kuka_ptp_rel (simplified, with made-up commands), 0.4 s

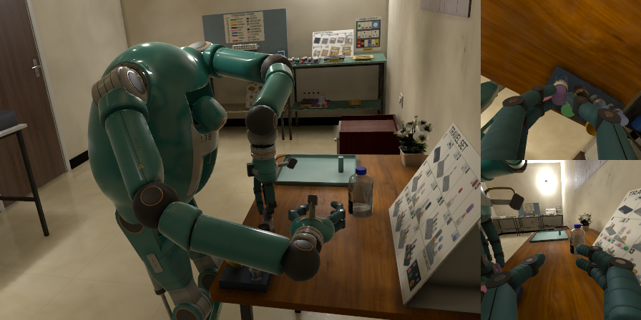R joints 41 46 -26 56 142 -87 -12, 495 -219 138, 1 100 -6, 100 -1 0, 45, tips 0 -32 145, 12 31 147, -12 30 146. L joints 103 0 -86 70 92 -78 -149, 357 -186 108, -1 2 -100, 51 -86 -3, 11, tips 0 14 145, 12 -14 146, -12 -13 146. Torso joints 473. Base. Camera 627 -1092 587, -32 88 -34, 95 31 -8

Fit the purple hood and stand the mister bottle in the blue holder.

R: GRIP(45.1)
L: PTP_REL {A1 -0.04, A2 -0.03, A3 -0.03, A4 -0.03, A5 -0.07, A6 0.03, A7 -0.50}
L: GRIP(14.2)
L: SET_thumb({thumb_x 0.0, thumb_y 21.1, thumb_z 8.7})
L: SET_index({index_x 0.0, index_y -19.4, index_z 7.0})
L: SET_middle({middle_x 0.0, middle_y -18.2, middle_z 6.5})
